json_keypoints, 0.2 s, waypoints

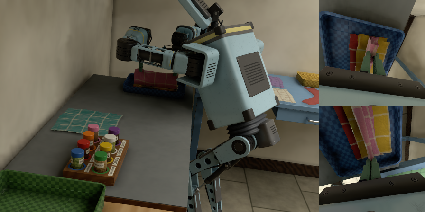R 360 -32 103, 6 -10 -99, 54 -83 12, 2. L 532 72 104, 7 -10 -99, 52 -84 12, 9. Base. Camera -858 1783 720, 55 -76 -35, -78 -61 11
{"right": {"points": [353.2, -20.3, 222.4, 354.5, -23.3, 101.9, 366.4, -41.6, 104.5]}, "left": {"points": [523.0, 83.7, 223.3, 539.5, 59.6, 106.0, 524.4, 83.9, 102.4]}, "base": [0.0, 0.0, 0.000]}

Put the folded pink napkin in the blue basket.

{"right": {"points": [340.5, -2.1, 209.4, 345.2, -9.6, 89.2, 357.8, -29.0, 93.1]}, "left": {"points": [510.9, 102.7, 210.2, 530.6, 74.4, 94.5, 516.7, 96.8, 89.8]}}
